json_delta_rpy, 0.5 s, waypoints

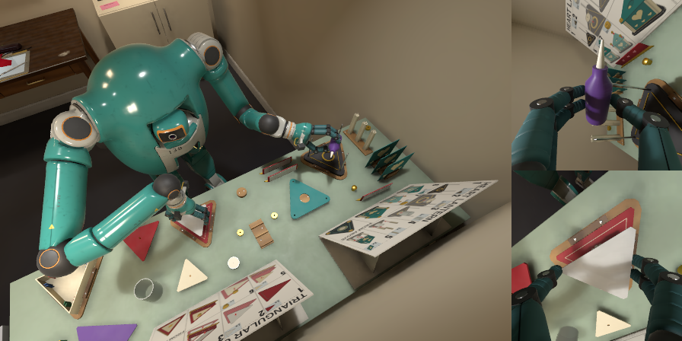R 315 -163 52, 0 0 -100, 76 65 0, 98, tips 0 -59 146, 12 55 147, -12 55 147. L 538 340 172, 84 49 -23, -10 -27 -96, 31, tips 0 26 145, 12 -22 147, -12 -22 147. Base. Camera 736 -227 886, -39 37 -85, 74 67 -5

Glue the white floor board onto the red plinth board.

{"right": {"position": {"x": -4.6, "y": 5.6, "z": -22.5}, "rotation": {"roll": -0.1, "pitch": -0.7, "yaw": 0.5}, "grip": 0.66, "thumb": {"thumb_x": 0.0, "thumb_y": 3.1, "thumb_z": 0.4}, "index": {"index_x": 0.0, "index_y": -2.4, "index_z": 0.7}, "middle": {"middle_x": 0.0, "middle_y": -2.2, "middle_z": 0.4}}, "left": {"position": {"x": 0.0, "y": 0.1, "z": 0.1}, "grip": 0.13, "thumb": {"thumb_x": 0.0, "thumb_y": -11.5, "thumb_z": -2.9}, "index": {"index_x": 0.0, "index_y": 8.3, "index_z": -2.7}, "middle": {"middle_x": 0.0, "middle_y": 8.8, "middle_z": -2.0}}, "base": {"forward": -0.1, "left": 0.1, "turn_left": 0.0}}
